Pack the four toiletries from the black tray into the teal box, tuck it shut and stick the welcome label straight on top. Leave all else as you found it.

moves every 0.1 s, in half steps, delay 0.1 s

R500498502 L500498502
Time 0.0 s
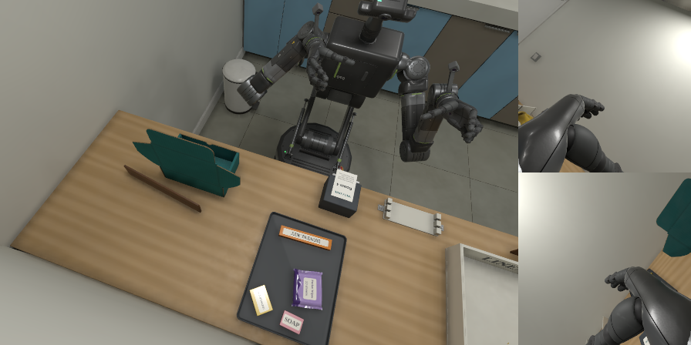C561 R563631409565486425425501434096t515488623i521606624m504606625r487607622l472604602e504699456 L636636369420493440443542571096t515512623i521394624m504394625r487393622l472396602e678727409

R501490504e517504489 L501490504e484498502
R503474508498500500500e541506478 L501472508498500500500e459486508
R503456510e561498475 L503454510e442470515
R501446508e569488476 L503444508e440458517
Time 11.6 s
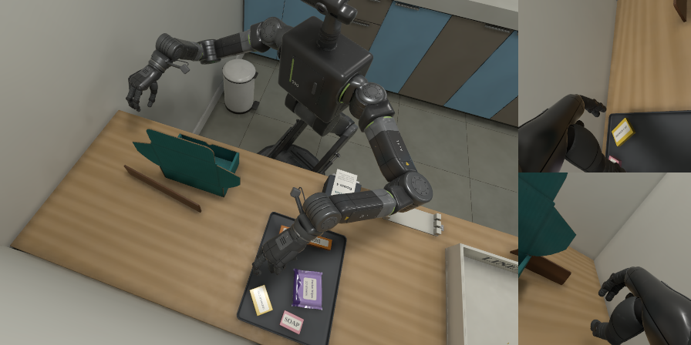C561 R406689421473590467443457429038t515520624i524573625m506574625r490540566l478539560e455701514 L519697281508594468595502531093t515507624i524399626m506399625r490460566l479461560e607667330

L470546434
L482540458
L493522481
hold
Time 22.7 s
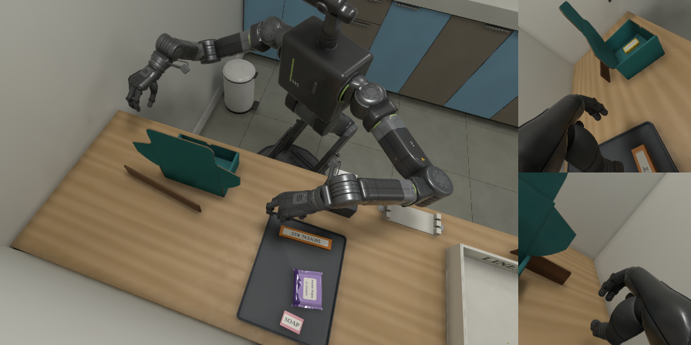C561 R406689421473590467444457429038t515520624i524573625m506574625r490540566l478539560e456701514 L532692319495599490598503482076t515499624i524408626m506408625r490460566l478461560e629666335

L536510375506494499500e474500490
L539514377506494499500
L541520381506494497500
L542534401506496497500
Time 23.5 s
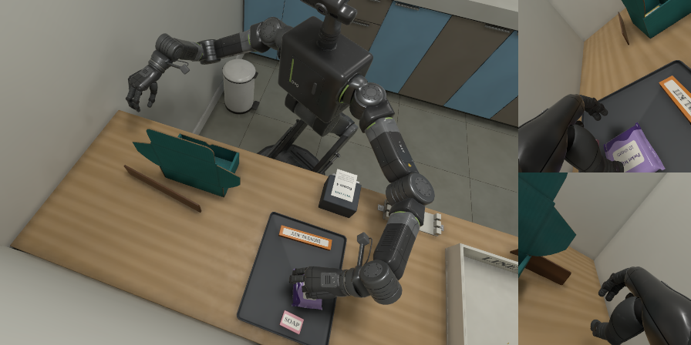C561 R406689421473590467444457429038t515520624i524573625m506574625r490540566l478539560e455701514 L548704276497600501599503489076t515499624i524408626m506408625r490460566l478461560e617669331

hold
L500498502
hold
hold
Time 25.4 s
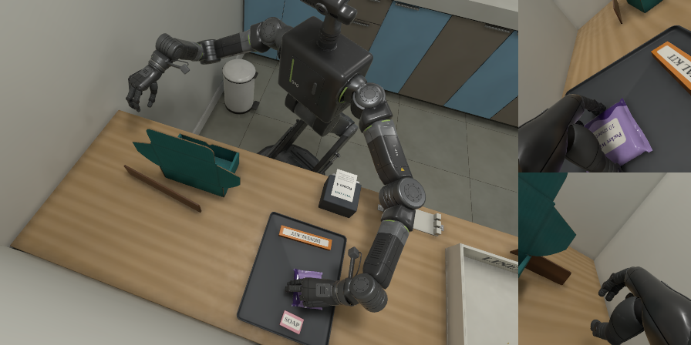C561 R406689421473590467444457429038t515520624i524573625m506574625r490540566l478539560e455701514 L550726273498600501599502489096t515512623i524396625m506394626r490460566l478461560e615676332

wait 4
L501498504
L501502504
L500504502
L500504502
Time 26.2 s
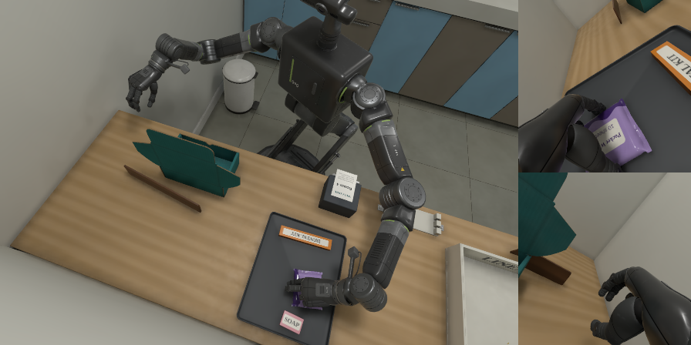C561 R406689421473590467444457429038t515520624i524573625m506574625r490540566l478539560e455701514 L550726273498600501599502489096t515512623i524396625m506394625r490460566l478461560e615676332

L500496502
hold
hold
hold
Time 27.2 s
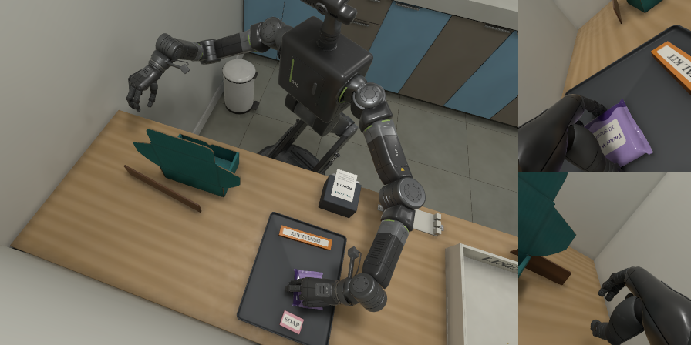C561 R406689421473590467444457429038t515520624i524573625m506574625r490540566l478539560e455701514 L550726273498600500599502489091t515508624i524404627m506400625r490460566l478461560e615676332

Lt500485501i500508499m500512500
Lt500485501i500511500m500512500
Lt500486500i500505500m500505500
Li500505500m500505500
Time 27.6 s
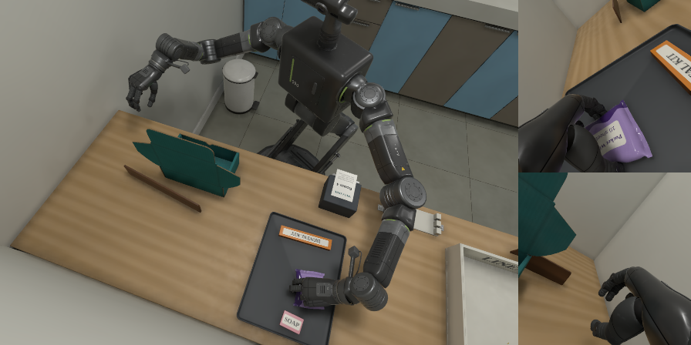C561 R406689421473590467444457429038t515520624i524573625m506574625r490540566l478539560e455701514 L550726273498600500599502490073t515501624i524414625m506413625r490460566l478461560e616676332

Lt500492501i500504500m500505500
Lt500492501
hold
Lt500493500
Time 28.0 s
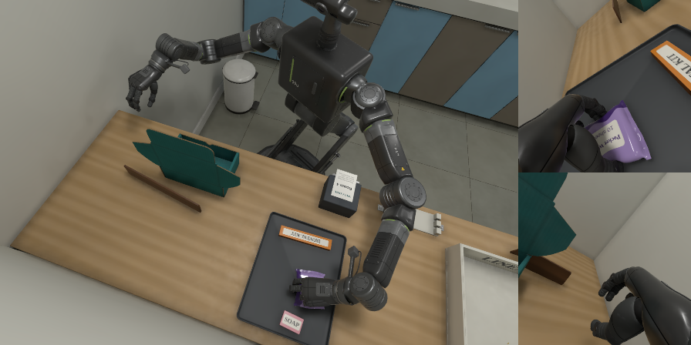C561 R406689421473590467444457429038t515520624i524573625m506574625r490540566l478539560e455701514 L550726273498600500599502489068t515499624i524416625m506415626r490460566l478461560e615676332

hold
hold
Lt500492501
hold
hold
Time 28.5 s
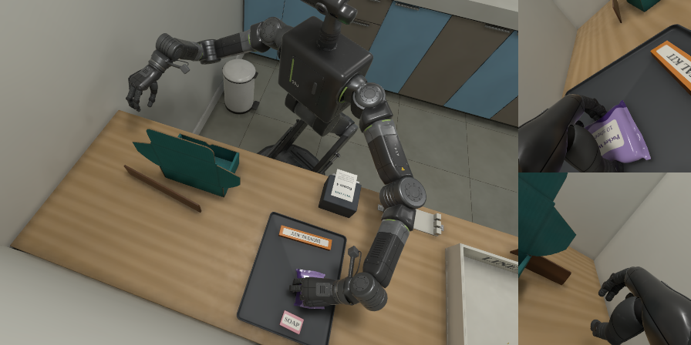C561 R406689421473590467444457429038t515520624i524573625m506574625r490540566l478539560e455701514 L550726273498600500599502489068t515498624i524416625m506415626r490460566l478461560e615676332

hold
Lt500493500
hold
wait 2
L500500502t500492501
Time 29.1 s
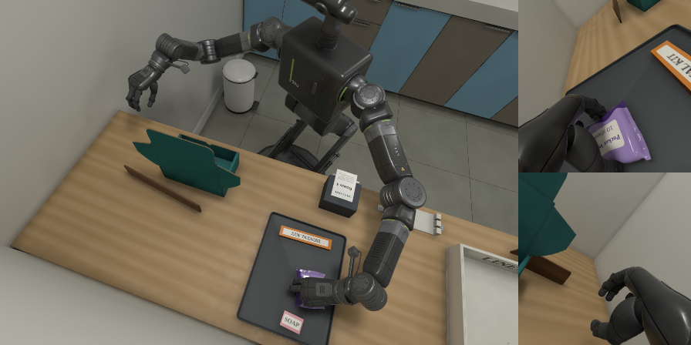C561 R406689421473590467444457429038t515520624i524573625m506574625r490540566l478539560e455701514 L550726273498600500599502489067t515498624i524416625m506416626r490460566l478461560e615676332

L500496502
hold
L498498502500500502500
L500498502
Lt500499500i499500500m500501500
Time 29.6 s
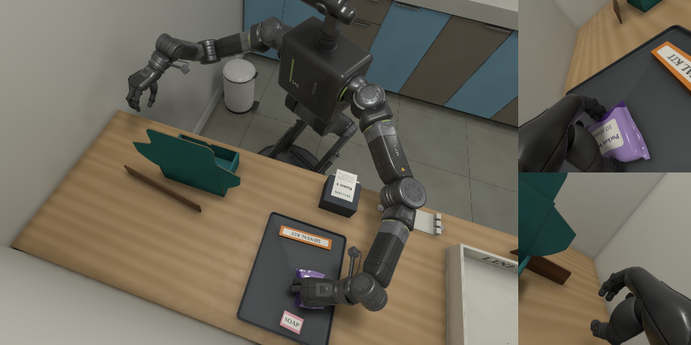C561 R406689421473590467444457429038t515520624i524573625m506574625r490540566l478539560e455701514 L550726273498600500599502489065t515496624i524416625m506416626r490460566l478461560e616676332

Lt501493500i500503500m500504499r500500499l501500499
Lt501486500i499507500m500507499r500500497l501500497
Lt501480499i500510499m500509498
L500498502t501480499i499509499m500509498r500500497
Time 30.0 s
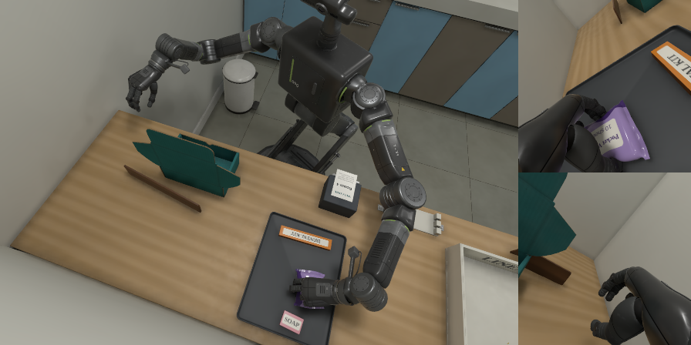C561 R406689421473590467444457429038t515520624i524573625m506574625r490540566l478539560e455701514 L550726273498600500599502489059t515493624i523419626m506418625r490460564l479461558e615676332

Lt501483498i500509499m500509498r500500497l500500498
Lt500491499m500507500l501500498
Lt500496500r500500497l501499498
Lt500498500i500504500m500503501r500500497l500499498
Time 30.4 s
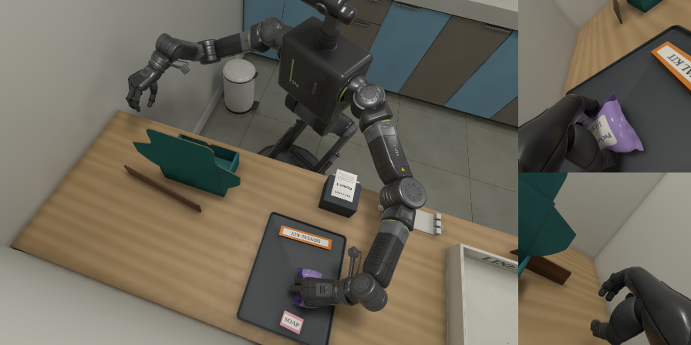C561 R406689421473590467444457429038t515520624i524573625m506574625r490540566l478539560e455701514 L550726273498600500599502489037t516480624i523427625m506428624r490460561l479460556e615676332

Lt500499500r500499498l500500498
Ll500499498
Lt500499500r499498500l500499500
Lt499500500r499499502l500500501
Ll500501503
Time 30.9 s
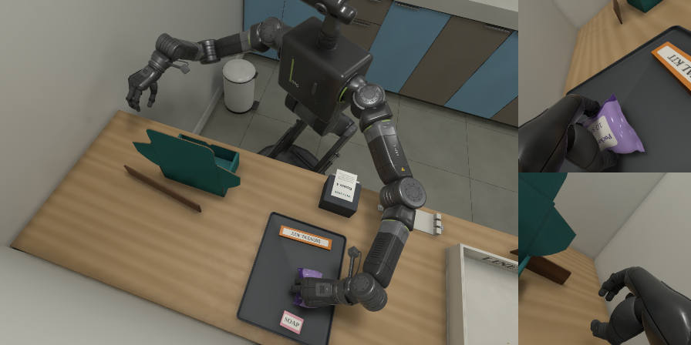C561 R406689421473590467443457429038t515520624i524573625m506574625r490540566l478539560e455701514 L550726273497600500599503489037t516481624i523429625m506429625r490459559l479459553e615676332

Lr500500503
Lt500499500l501501502
Lt500499500i500501500r500501502l501501502
Lr500501502
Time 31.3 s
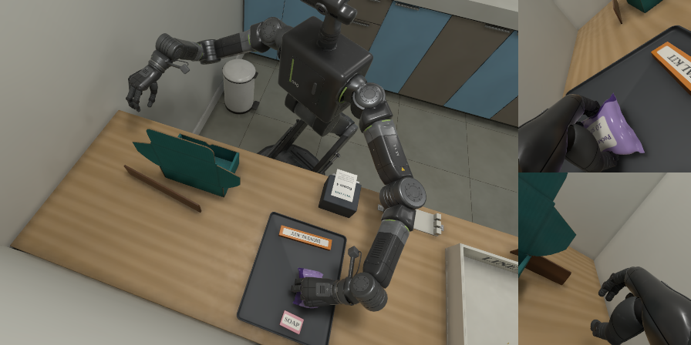C561 R406689421473590467444457429038t515520624i524573625m506574625r490540566l478539560e455701514 L550726273497600500599503489038t515482624i523429625m506429625r490459562l479460556e616676332

hold
Lt500499500l500500501
Lr500500501
Lt500499500
L500494502m500500501
L500486502t500499500
L501470504r500500501
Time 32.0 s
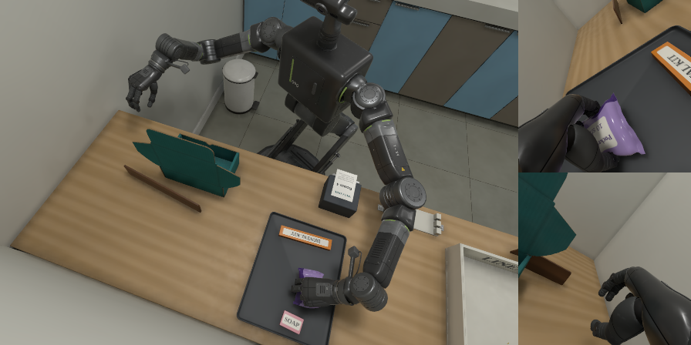C561 R406689421473590467444457429038t515520624i524573625m506574625r490540566l478539560e455701514 L550726273498600500599502489041t515484624i523428625m506429625r490460564l479461558e616676332

L499452506
L494432511
L485412518
L480402531500502500500
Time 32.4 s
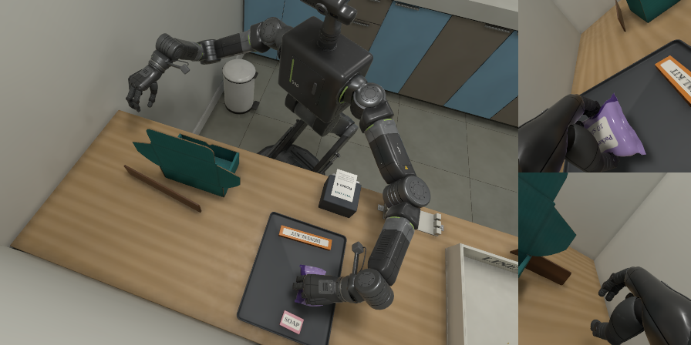C561 R406689421473590467444457429038t515520624i524573625m506574625r490540566l478539560e455701514 L549715274497600500599503490041t515485624i523428625m506428626r490460565l479461558e617673332

L479406548
L476420570e531476506
L470440599500502500500e542480510
L467460620e546486513
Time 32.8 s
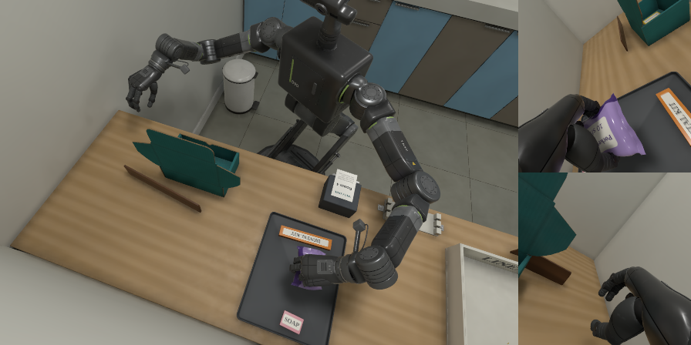C561 R406689421473590467443457429038t515520624i524573625m506574625r490540566l478539560e455701514 L544697286497600499599503489042t515485624i523428625m506428626r490460565l479461558e621668332

L467478632502502500500
L467488634502502502500
L465490636502504502500
L467492634
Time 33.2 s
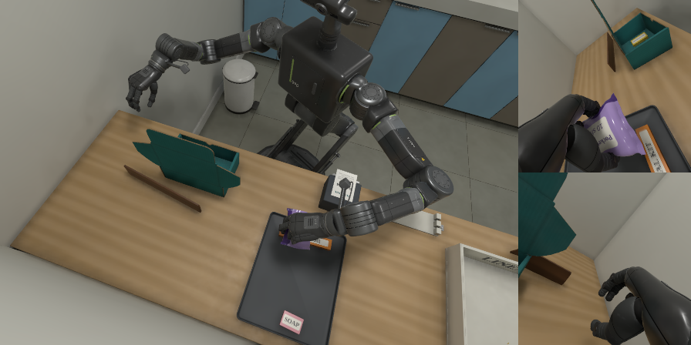C561 R406689421473590467444457429038t515520624i524573625m506574625r490540566l478539560e455701514 L537693313497600499599503487042t515485624i523428625m506428626r490460565l479461558e630666335

L465492636
L465490636502502500500
L463490633
L454492626502502500500e443498480
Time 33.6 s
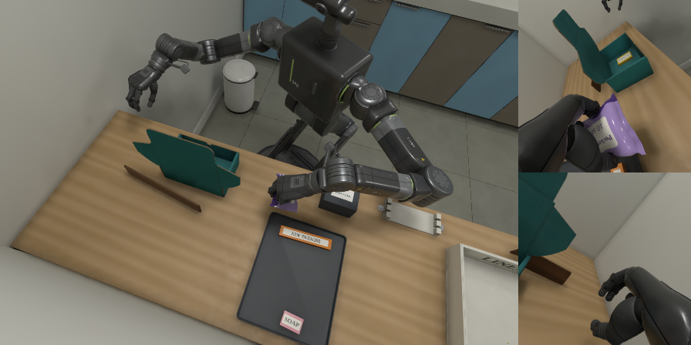C561 R406689421473590467444457429038t515520624i524573625m506574625r490540566l478539560e455701514 L530691341498600500599502485042t515485624i523428625m506428626r490460565l479461558e629666335

L434494617500504500500e413496474
L412496600
L394500578
L379504560502502502500
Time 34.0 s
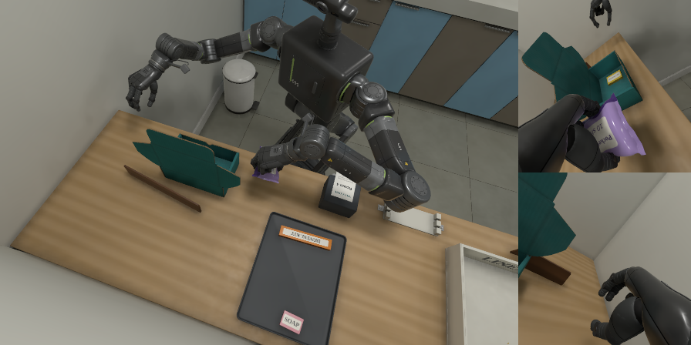C561 R406689421473590467444457429038t515520624i524573625m506574625r490540566l478539560e456701514 L514691364498600500599502484042t515485624i523428625m506428626r490460565l479461558e611666330

L373502543
L370504537500502502500
L369506533e369496529
L381522528498502502500e392500532
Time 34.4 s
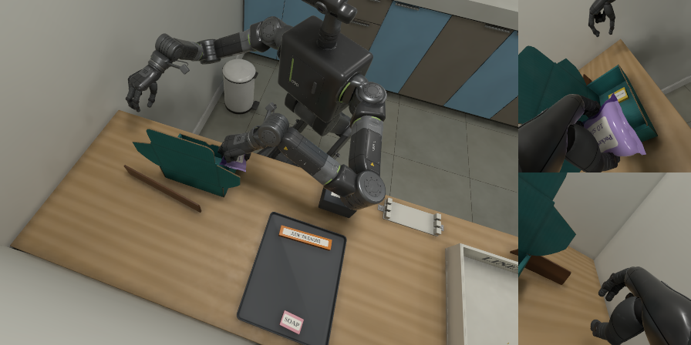C561 R406689421473590467443457429038t515520624i524573625m506574625r490540566l478539560e456701514 L487692373498600501598502482042t515485624i523428625m506428626r490460565l479461558e581668331

L399544517
L430566504
L459582494500500502500
L480586491
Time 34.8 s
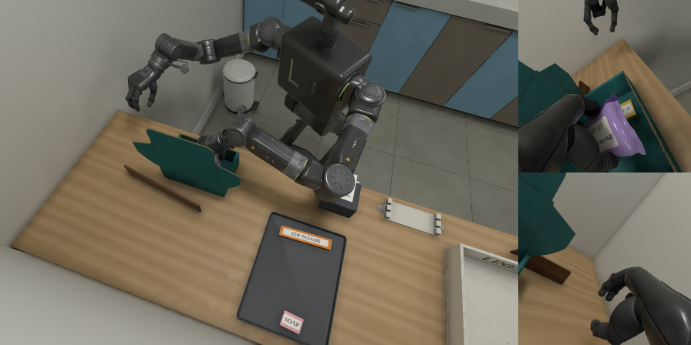C561 R406689422474590467443457429038t515520624i524573625m506574625r490540566l478539560e455701514 L468703377498600500598502481042t515485624i523428625m506428626r490460565l479461558e563670338

L495586491
L501576494
L503560495
L502542498
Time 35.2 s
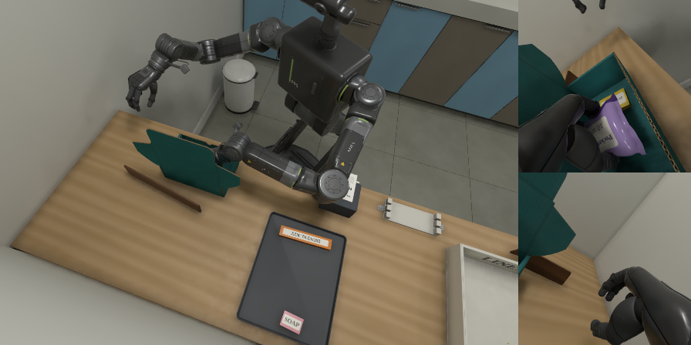C561 R406689421473590467443457429038t515520624i524573625m506574625r490540566l478539560e455701514 L466721376497600500598503481042t515485624i523428625m506428626r490460565l479461558e563681340

L502526498
L502514500
hold
hold
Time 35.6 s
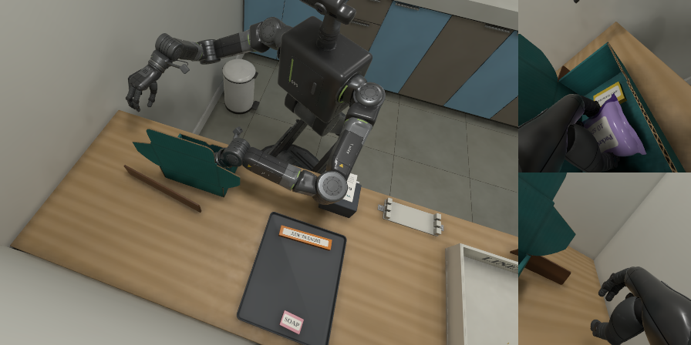C561 R406689421474590467443457429038t515520624i524573625m506574625r490540566l478539560e455701514 L466726375497600500598503481042t515485624i523428625m506428626r490460565l479461558e563684341

hold
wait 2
L506498497
hold
hold
